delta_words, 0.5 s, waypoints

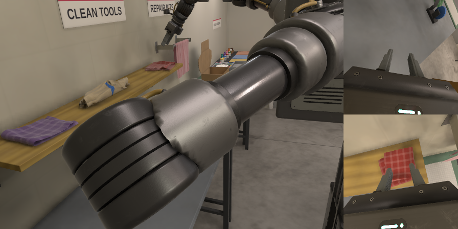R -47 167 1418, -55 81 22, 37 0 93, 44. L -136 484 579, -6 66 74, 87 -33 37, 39. Base. Camera 637, -3 38 92, 100 8 0

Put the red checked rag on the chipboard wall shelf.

R left 97 down 65 near 21 tipaway 4 cw 2 tipleft 4 close 7 L right 0 B500500500
